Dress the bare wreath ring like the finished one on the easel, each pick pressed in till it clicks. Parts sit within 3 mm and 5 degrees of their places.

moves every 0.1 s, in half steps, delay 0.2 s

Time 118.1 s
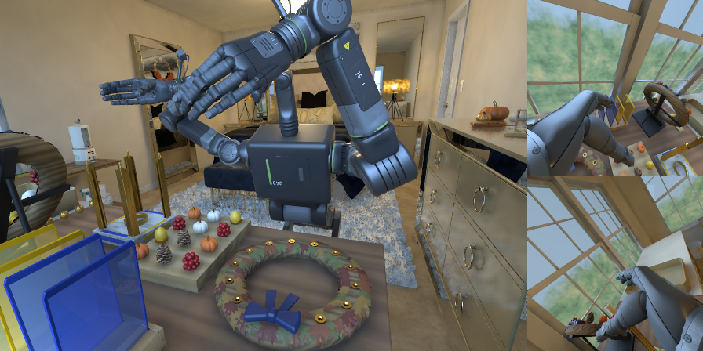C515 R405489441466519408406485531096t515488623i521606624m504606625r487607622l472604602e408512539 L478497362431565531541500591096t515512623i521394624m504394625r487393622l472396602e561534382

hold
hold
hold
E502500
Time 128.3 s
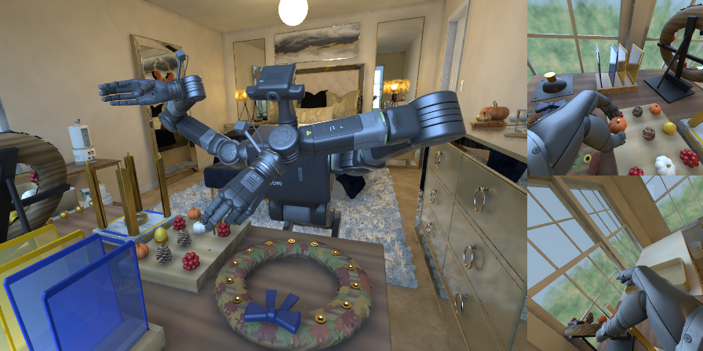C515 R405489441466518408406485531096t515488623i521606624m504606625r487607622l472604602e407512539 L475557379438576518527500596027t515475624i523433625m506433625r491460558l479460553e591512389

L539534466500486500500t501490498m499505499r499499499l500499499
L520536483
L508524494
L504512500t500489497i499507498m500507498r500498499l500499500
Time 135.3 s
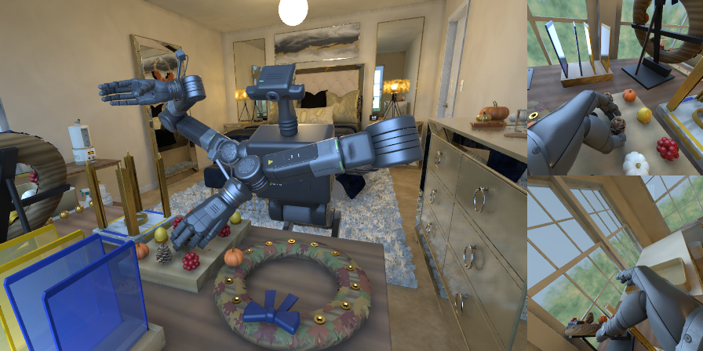C515 R405489441466519408406485531096t515488623i521606624m504606625r487607622l472604602e408512539 L451575393442576528544500590030t515477624i524433625m506432625r490460566l478461559e566522384

Lt501491498i499503499m500504498r500500499l501500499
Lt502483496i499505498m500506497r500500497l501500497
Lt501487497m500505498
Li499506498m500506498r500500497
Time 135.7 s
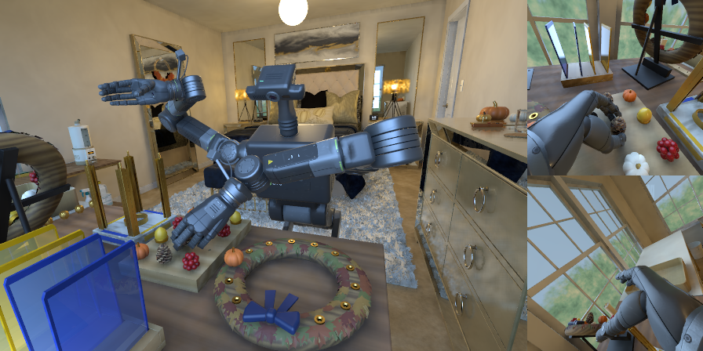C515 R405489441466519408406485531096t515488623i521606624m504606625r487607622l472604602e408512539 L451575393442576528543500590028t515477624i524434626m506434625r490460566l479461559e566522384

Li499507498r500500497l500500498
L504496503t501488497m500507498l500500498
Lt501487497r500500497l500499498
Lr500500497l500499498
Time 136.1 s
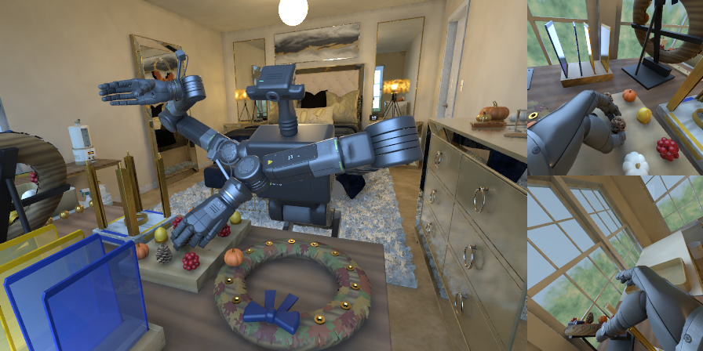C515 R405489441466519408406485531096t515488623i521606624m504606625r487607622l472604602e408512539 L451575393442576528544500590027t515476624i524435625m506434625r490460562l479461556e566522384

Ll500499498
Lt501486497i499507498r500499498l500499498
Lm499508497r500499498l500499498
L503490501t502485497i499508498
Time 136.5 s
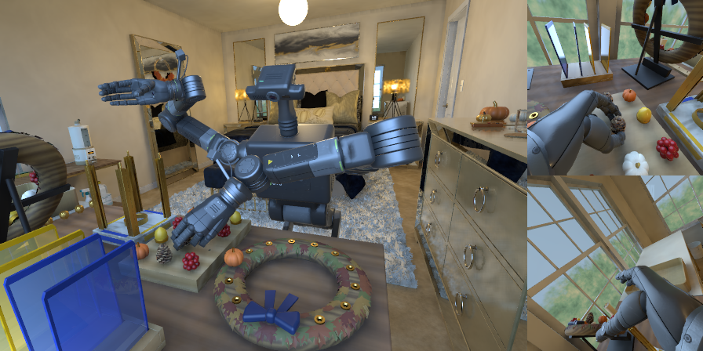C515 R405489441466519408406485531096t515488623i521606624m504606625r487607622l472604602e408512539 L451575393442576528544500590026t515475624i524435625m507434625r490460558l479459553e566522384

L503474501r499499499
L504448500
L508424498r499499499e513450516
L525416483t502484496i499509498m500509497r500498499
L551424456
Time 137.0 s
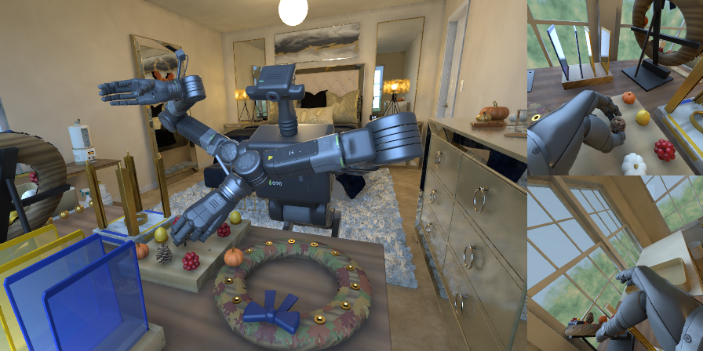C515 R405489441466519408406485531096t515488623i521606624m504606625r487607622l472604602e408512539 L451571393442576528544500590026t515475624i524435625m506434625r490459557l478458551e566520385

L578450433500496500500
L592472421500488500500e588498504
L597490421500482500500e589504506
L595498422500476500500e582506510
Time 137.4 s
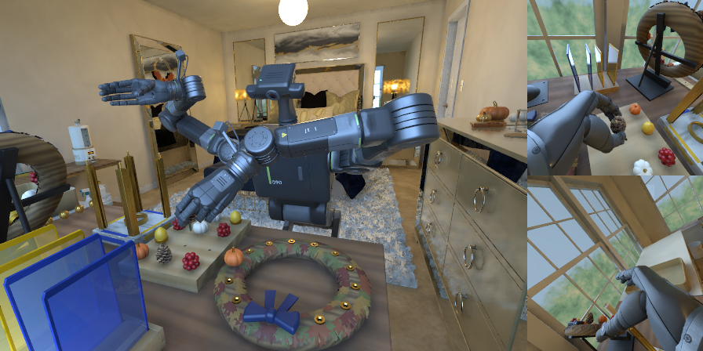C515 R405489441466518408406485531096t515488623i521606624m504606625r487607622l472604602e407511539 L459557386442576527543500590026t516475624i524435626m506434625r490457556l478458551e577513387

L597496421500470500500e578508512
L597498421499466498500e572510513
L597498421499466498500e568512514
L595500422500466500500e565512516
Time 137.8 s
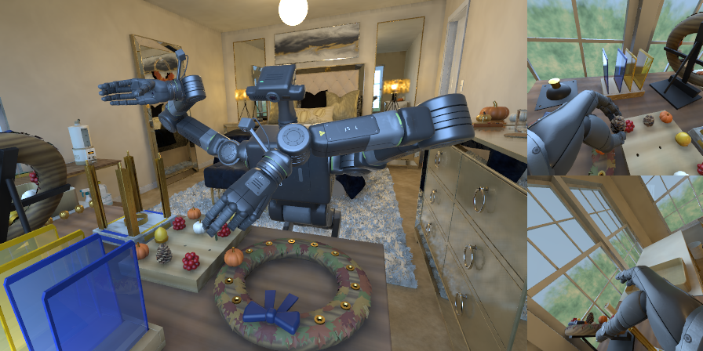C515 R405489441466518408406485531096t515488623i521606624m504606625r487607622l472604602e407512539 L477556370438576519529500596026t516475624i524435626m506434625r490457556l478458551e593514389

L596502419500466500500e557516515
L596496419500466500500e554514517
L597500418500468500500e549516517
L595504422500472500500e544518516
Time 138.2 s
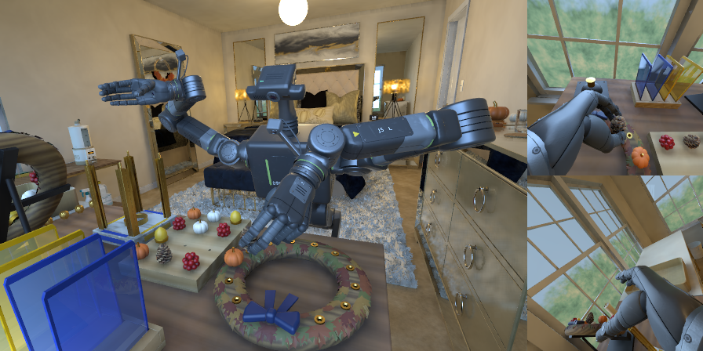C515 R405489441466519408406485531096t515488623i521606624m504606625r487607622l472604602e407512539 L495556355435576504507500600026t516475624i524435626m506434625r490457556l478458551e606516392

L585518429500478500500e538522512
L569536442499484498500
L546548463
L526546480500496500500
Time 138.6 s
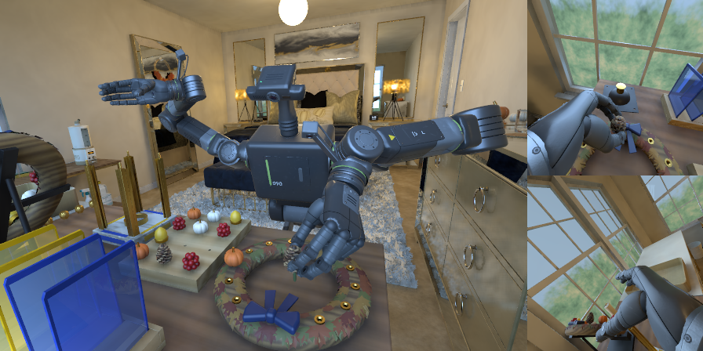C515 R405489441466518408406485531096t515488623i521606624m504606625r487607622l472604602e407512539 L513558339436576492488500599026t516475624i524435626m506434625r490457556l478458551e615520395

L510530493
L503514501
hold
hold
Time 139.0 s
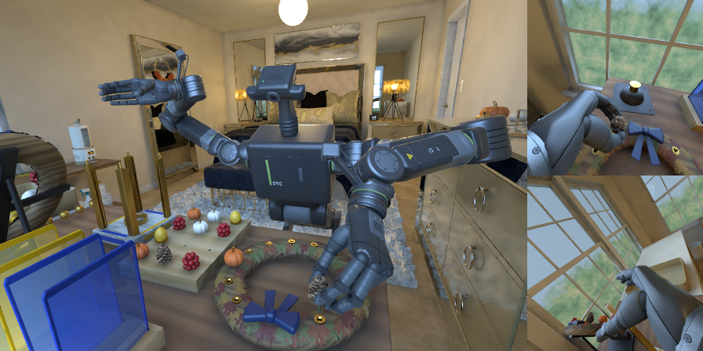C515 R405489441466519408406485531096t515488623i521606624m504606625r487607622l472604602e407512539 L519566333436576490484500599026t516475624i524435626m506434625r490457556l478458551e618525395

hold
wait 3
L498496501
Lt500483495i498509497m500508497
hold
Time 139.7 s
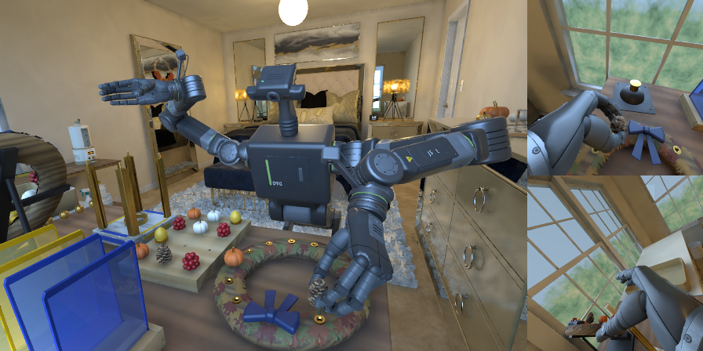C515 R405489441466519408406485531096t515488623i521606624m504606625r487607622l472604602e407512539 L519567333436576490484500599026t516475624i524435626m506434625r490457556l478458551e618525395

hold
Lt502480495i498510497m499509497
L504502500t503473492i498513496m499512496
L505506502t503472491m499513495
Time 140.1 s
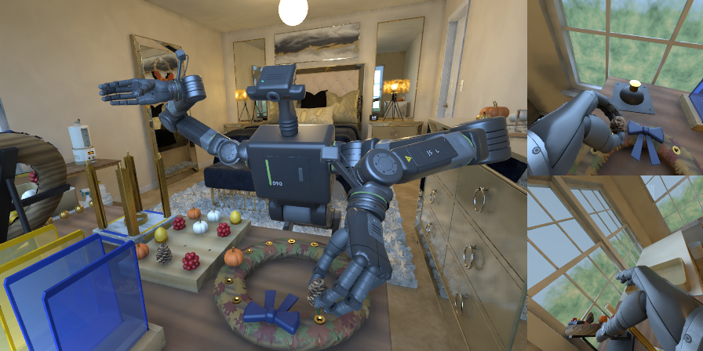C515 R405489441466519408406485531096t515488623i521606624m504606625r487607622l472604602e407512539 L519567333436576490484500599026t514476624i524435625m507434625r490457556l478458551e618525395

L505510502t503472491i498515495m500514495
L503510501
L501510502
L501510502
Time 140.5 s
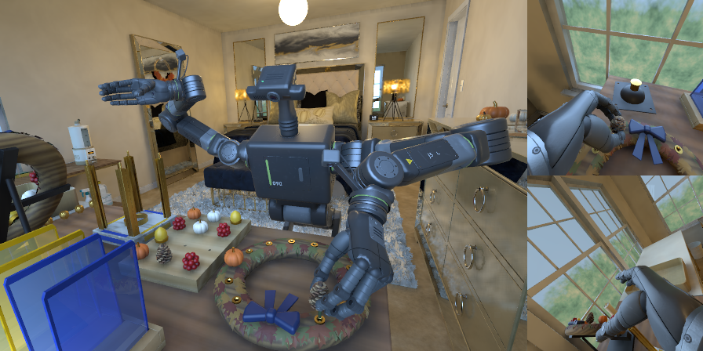C515 R405489441466519408406485531096t515488623i521606624m504606625r487607622l472604602e407512539 L519568333436576490484500599025t515475624i523435625m506435625r490457556l478458551e618526395

L501510502
L501512502
L501510502
L501510502
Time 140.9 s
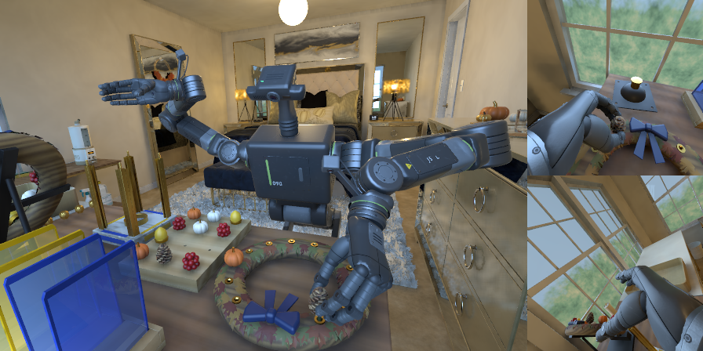C515 R405489441466519408406485531096t515488623i521606624m504606625r487607622l472604602e407512539 L519571333436576490484500599025t515475624i523435625m507435625r490457556l478458551e618527394

L501510502
L501512502
L501512502e496500497
L501514502
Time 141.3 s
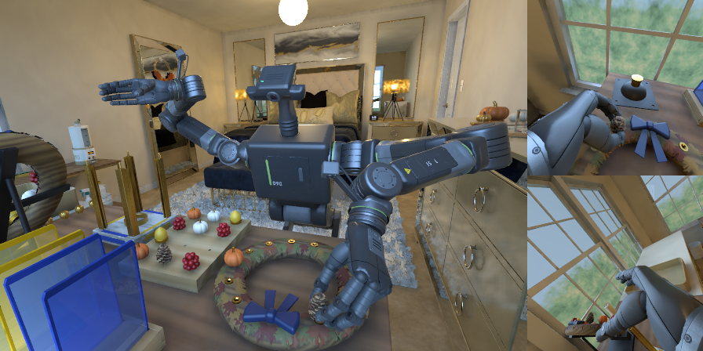C515 R405489441466519408406485531096t515488623i521606624m504606625r487607622l472604602e407512539 L519573333436576490484500599025t515475624i523435625m507435625r490457556l478458551e618528394

L501518502
L499520503
L499524503
L500498500502500499500
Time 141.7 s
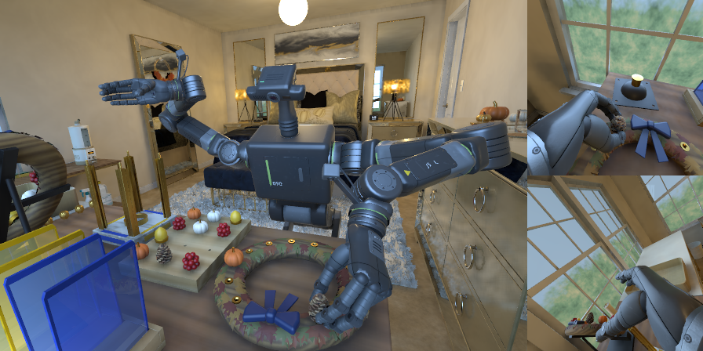C515 R405489441466518408406485531096t515488623i521606624m504606625r487607622l472604602e407512539 L519574333436576489484501599025t516475624i524435625m507435625r490457556l478458551e618528394

hold
hold
hold
hold
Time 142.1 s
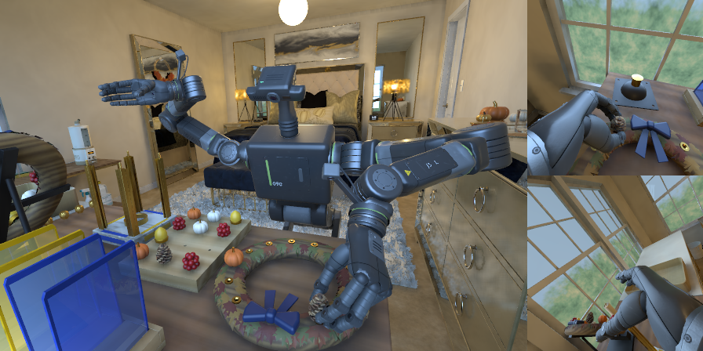C515 R405489441466519408406485531096t515488623i521606624m504606625r487607622l472604602e407513539 L519573333436576489484500599025t515475624i523436625m507435625r490457556l478458551e618528394

hold
L499500503502500499500t502481495i499509498m499509497
L499496503t500495499i500502499m500502499
L499482503t500501500i500499500m500499500
L497466504t500502500i500499500m500499500
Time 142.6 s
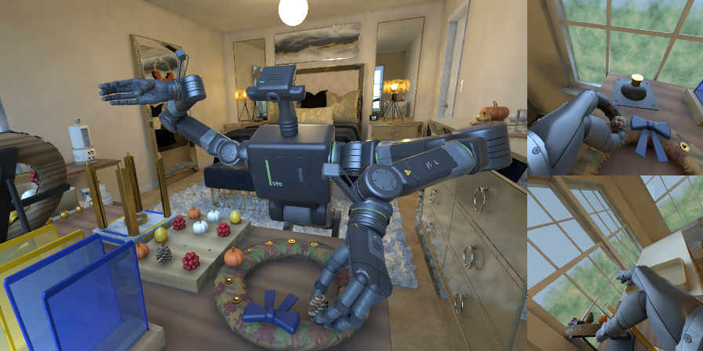C515 R405489441466518408406485531096t515488623i521606624m504606625r487607622l472604602e407512539 L519573333436576489484500599025t515475624i524435625m507435625r490457556l478458551e618528394

L489440510t500502500i500498500m500499500
L478428523t500503500i500497500m500498500e487462505
L449438542500502500500t500506500i500493500m500493500r500502502l500501501e466458495
L426460561500504500500t500510500i500488500m500488500r500501504l501503503e453460488
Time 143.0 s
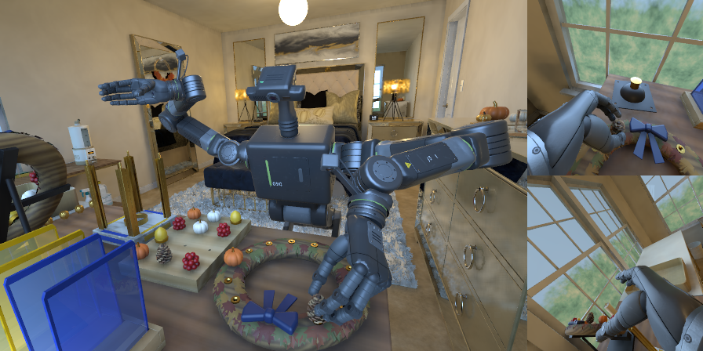C515 R405489441466518408406485531096t515488623i521606624m504606625r487607622l472604602e407513539 L519568333436576490484500599029t515477624i524434625m506433626r490457556l478458551e618526395

L409482572499510498500i500488500m500488500r500502507l501502505e440472479
L406492575500514500500l500501503e438476480
L406496575500520500500r500500504l500500502e434482480
L404498576500522500500r500500502l500500502e432484481
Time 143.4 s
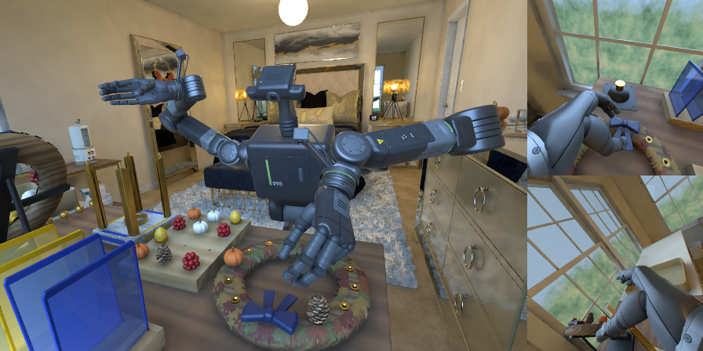C515 R405489441466518408406485531096t515488623i521606624m504606625r487607622l472604602e407512539 L506560343436577492487500599049t515486624i524422625m507422626r490459560l479461554e610519393

L406496575500524500500r500500502e429482485
L406498575501524502500e427488486
L406500575501526502500r500500502l501500502e428490487
L407498573500526500500r500501501e425494489
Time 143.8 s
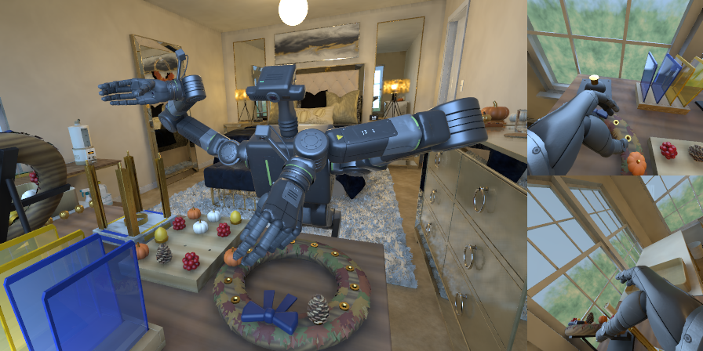C515 R405489441466518408406485531096t515488623i521606624m504606625r487607622l472604602e408512539 L488559358436577500500500600054t515488624i524419625m507419626r490459564l478461557e597515389

L406494575498526501500r500501501e419490495
L406498575500526500500l500500501e419498495
L407498573501524502500e419498499
L407498573501524502500e414500504
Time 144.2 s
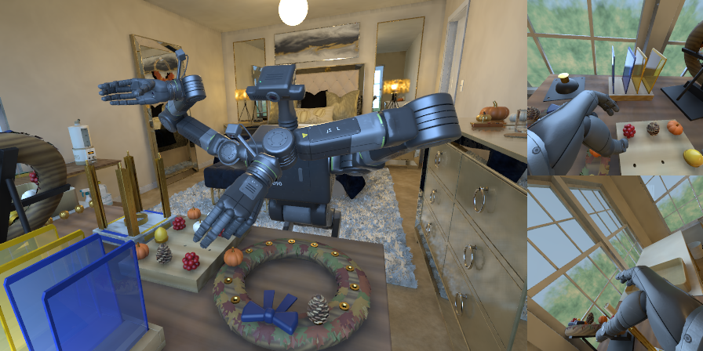C515 R405489441466519408406485531096t515488623i521606624m504606625r487607622l472604602e407512539 L469559373437577511517500598054t515488624i524419625m507419626r490460566l479461559e582513388

L406500575500522500500e412498509
L410498573498522501500e408502514
L418502567498520501500e421506513
L431510558501516502500e430510513
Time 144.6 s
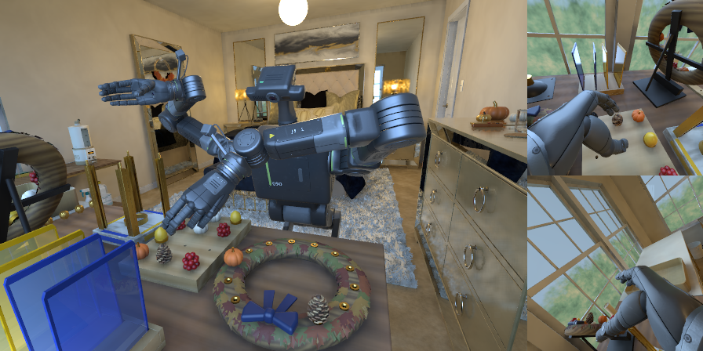C515 R405489441466519408406485531096t515488623i521606624m504606625r487607622l472604602e408512539 L451560387440577521533500594054t515488624i524419625m507419626r490460566l479461559e566513388

L453518540501510502500
L472518524
L489514510
hold
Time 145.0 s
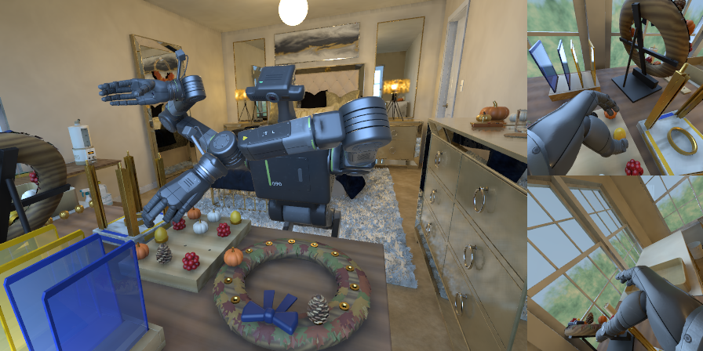C515 R405489441466519408406485531096t515488623i521606624m504606625r487607622l472604602e408512539 L437562398442577528543500590054t515488624i524419625m507419626r490460566l479461559e552514391

L503498501500500500500
hold
hold
hold
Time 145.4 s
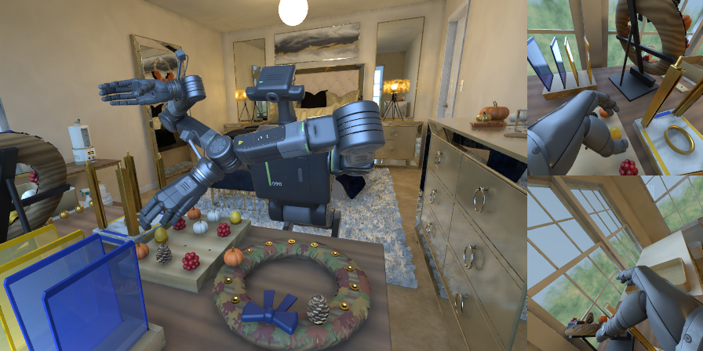C515 R405489441466519408406485531096t515488623i521606624m504606625r487607622l472604602e408512539 L435564400442576528543500590054t515488624i524419625m507419626r490460566l479461559e550515391

hold
L504498500
hold
L504498500
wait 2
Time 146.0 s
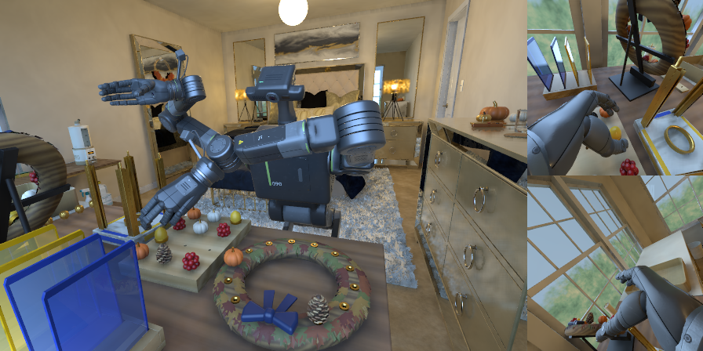C515 R405489441466519408406485531096t515488623i521606624m504606625r487607622l472604602e408512539 L435564399442577528543500590054t515488624i524419625m507419626r490460566l479461559e550515391

hold
L504518500t500495500i500505500m500506499
L504538498
L504548498t500495500i500505500
L502540499t500496500i500505500m500505500
L503528501t500496500i500505500e494516496
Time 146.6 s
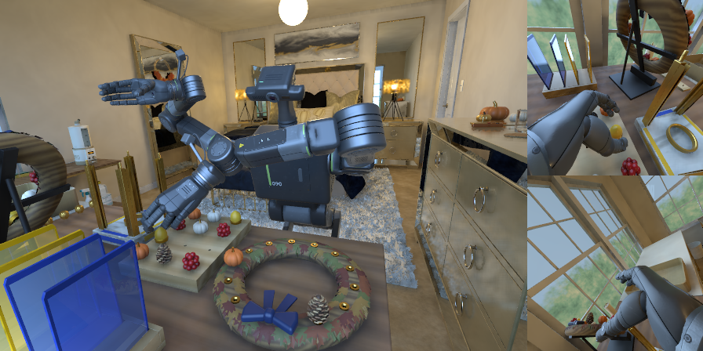C515 R405489441466519408406485531096t515488623i521606624m504606625r487607622l472604602e408512539 L435568399442577528543500590046t515484624i524423625m507424625r490460566l479461559e550519389

L503520501t500496500i500505500m500504500e495510498
L503508501t500496500i500505500m500504500e496504500
L503504501t500496500i500505500m500504500
Lt500496500i500505500m500504500
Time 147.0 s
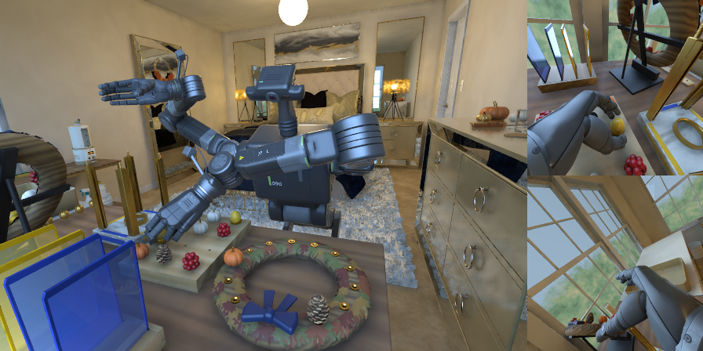C515 R405489441466518408406485531096t515488623i521606624m504606625r487607622l472604602e408512539 L435574399442576528544500590037t515480624i524428625m507428625r490460566l479461559e550521389

Lt500495500i500505500m500504500
Lt500495500i500505500m500504500
Lt501500500i500503500m500504500
L503498501t500496499m500501499
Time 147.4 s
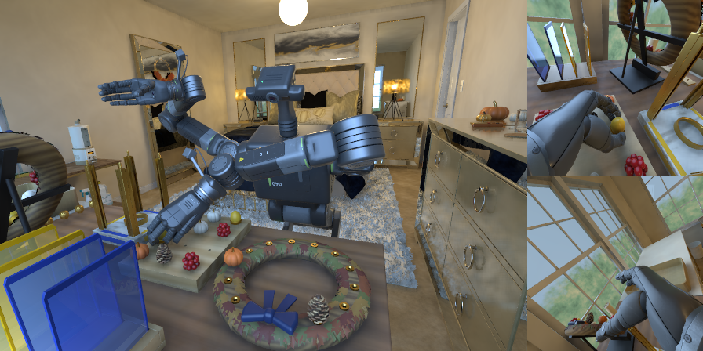C515 R405489441466519408406485531096t515488623i521606624m504606625r487607622l472604602e408512539 L435574399442577528543500590028t515476625i524434626m506432625r490460566l479461559e549521389

Lt501489497i499505498m500503498r500499498l500500499
Lt501482495i499507497m499505497r500500497l501500497
L503490501t502482495i498509497m499507498
L503476501r500500497
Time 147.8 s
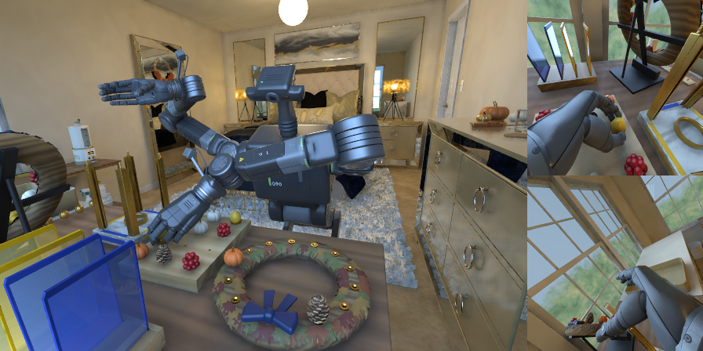C515 R405489441466519408406485531096t515488623i521606624m504606625r487607622l472604602e408512539 L435574399442577528544500590025t515475624i524435626m507434625r490460565l479461559e549521389

L504452500r500500497l501500497
L505430497e513460511
L521420485t501484496m500507497r500500497e531456511
L543424462r500500497l500500498e555462501
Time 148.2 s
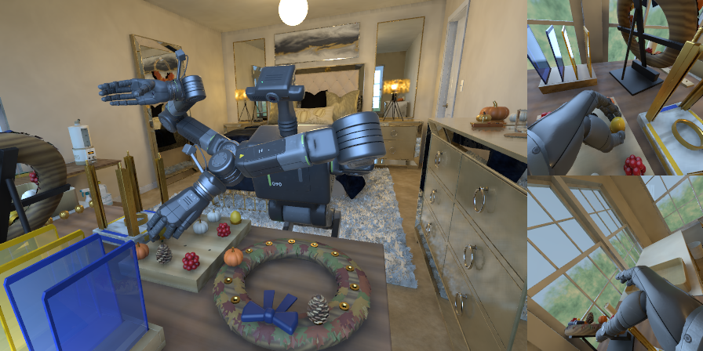C515 R405489441466519408406485531096t515488623i521606624m504606625r487607622l472604602e408512539 L436569399442577528543500590024t515474624i523435625m506434625r490460561l479461555e551517390

L570446439e581482487
L584472427e587500482
L589488423500502500500r500499498l500499499e592510482
L590496422e595520483
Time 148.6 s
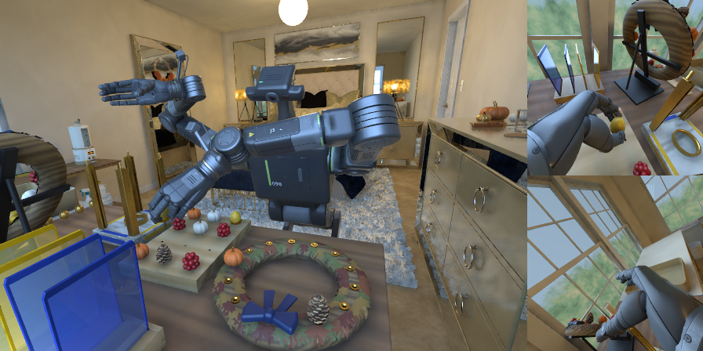C515 R405489441466519408406485531096t515488623i521606624m504606625r487607622l472604602e408512539 L443558393442577528543500590024t515474624i523435625m506434625r491460559l479461553e560512389

L592498421e588522488
L592498421r499499499l500499499e587524494
L592502421e583528495
L588508421e575534497
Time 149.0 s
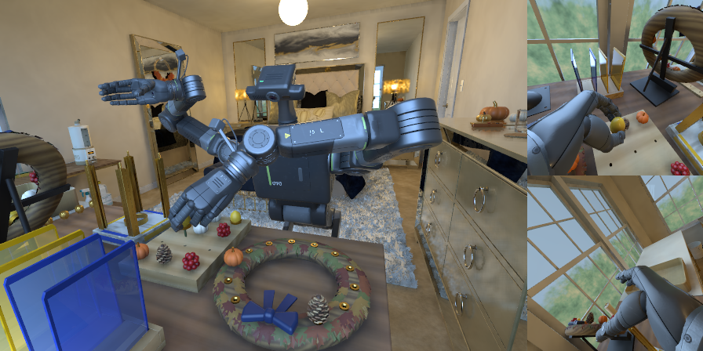C515 R405489441466518408406485531096t515488623i521606624m504606625r487607622l472604602e407512539 L461556376442577528544500590024t515474624i523435625m506434625r491459557l479460552e582516386

L581518429r500498499l500499499e567536499
L564534445500502500500e548538498
L543542465e530530498
L524542481e516526496
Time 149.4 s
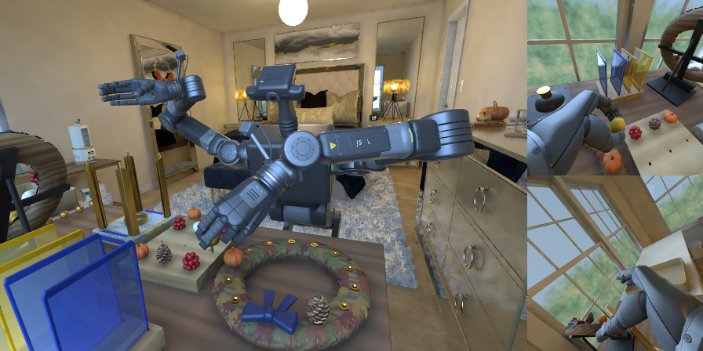C515 R405489441466519408406485531096t515488623i521606624m504606625r487607622l472604602e407513539 L476558362442576528544500590024t515474624i523435625m506434625r490458556l478459551e593521386

L509528495e505514497
hold
hold
hold
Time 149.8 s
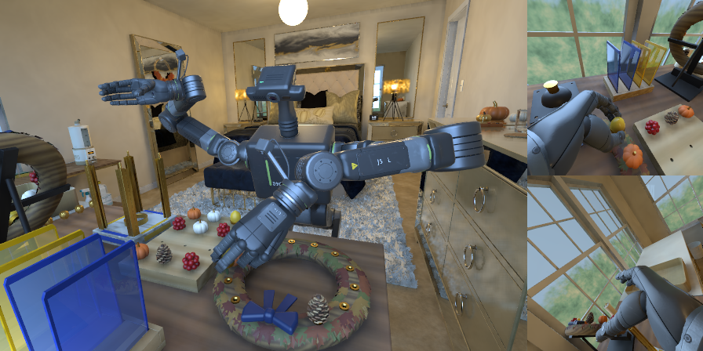C515 R405489441466519408406485531096t515488623i521606624m504606625r487607622l472604602e407513539 L481566358443577529545500589024t515474624i523435625m506434625r490457556l478458551e597526385

hold
L503498501
hold
L502500499t501476493i499513496m500510497
L502502499t501473491i498515495m500512496
L502506499t501473491
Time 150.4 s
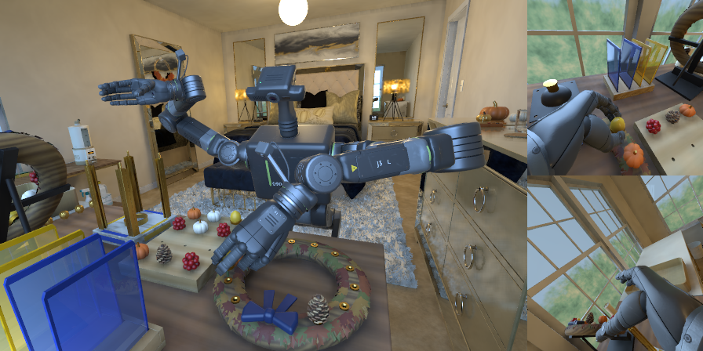C515 R405489441466518408406485531096t515488623i521606624m504606625r487607622l472604602e407513539 L481566358443577529545500589024t515474624i523435625m506434625r490457556l478458551e597526385

L502508499t502473491i497515495m500514495
L502510499
L503510501i498515495
L503512501
